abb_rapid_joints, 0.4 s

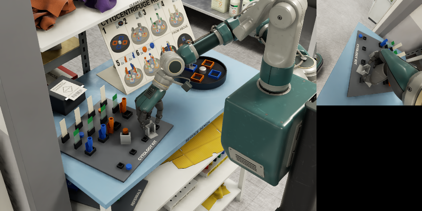R joints 90 41 -111 106 101 -35 -25, 474 -10 56, -2 0 -100, 18 98 0, 25, tips 15 19 124, 15 74 125, 6 44 74, -10 40 66, -22 39 59. Torso joints 690. Base. Camera -343 834 1113, 52 -56 -64, -74 -68 0
MoveAbsJ [90.3,41.5,-111.2,105.6,100.7,-35.3,-25.0], vmax, fine, tool0;
g_MoveTo 25.2;
Set_thumb [14.9,18.7,124.5];
Set_index [15.1,74.2,125.4];
Set_middle [6.4,43.7,73.9];
Set_ring [-10.2,40.2,65.6];
Set_little [-21.6,38.8,59.4];
Set_torso [690.1];
Set_base [0.0,0.0,0.0];

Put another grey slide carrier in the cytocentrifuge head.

MoveAbsJ [88.5,41.0,-111.5,104.4,99.8,-34.2,-25.8], vmax, fine, tool0;
g_MoveTo 15.1;
Set_thumb [14.9,24.9,124.5];
Set_index [15.2,66.4,125.4];
Set_middle [6.3,43.6,73.3];
Set_ring [-10.2,40.4,65.3];
Set_little [-21.2,38.6,58.9];
Set_base [0.0,-0.1,0.0];
